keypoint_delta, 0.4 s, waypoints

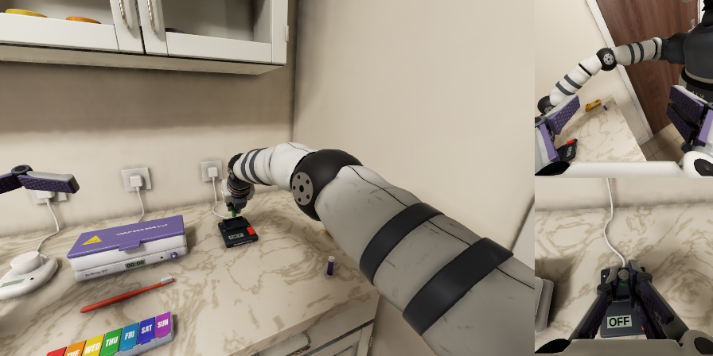R -108 311 624, -22 74 64, 94 0 33, 12. L -207 109 160, 98 14 11, 5 38 -92, 120. Camera 402, 0 33 95, 100 0 0

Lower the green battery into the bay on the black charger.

R501509500509501504488501496 L500500500
